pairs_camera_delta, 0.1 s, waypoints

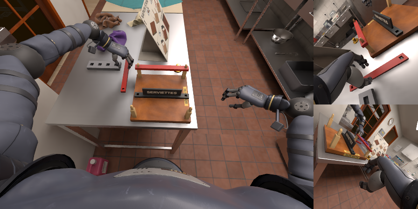R 332 -13 588, -31 21 93, -68 -73 -6, 34, tips 15 22 125, 24 71 126, 6 72 125, -10 40 66, -21 39 60. L -183 -216 716, 0 50 87, -100 1 0, 37, tips 15 -21 124, 24 -72 125, 6 -73 126, -10 -40 66, -22 -39 60. Base. Head 5 60. Camera 575, 0 -50 -87

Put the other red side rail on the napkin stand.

R: rotation rx=+0.2 ry=+0.6 rz=-0.5 grip=+1 thumb thumb_x=+0 thumb_y=+0 thumb_z=+0 index index_x=+0 index_y=+1 index_z=+0 ring ring_x=+0 ring_y=+0 ring_z=-1 little little_x=+0 little_y=+0 little_z=+0 | L: position x=+0 y=+1 z=+2 rotation rx=+0.1 ry=+0.0 rz=+0.1 grip=+1 thumb thumb_x=+0 thumb_y=+0 thumb_z=+0 index index_x=+0 index_y=+1 index_z=+0 middle middle_x=+0 middle_y=+0 middle_z=-1 ring ring_x=+0 ring_y=+0 ring_z=+0 little little_x=+0 little_y=+0 little_z=+0 | base forward=+0 left=+0 turn_left=+0.1 | head pan=+1.0 tilt=-0.4
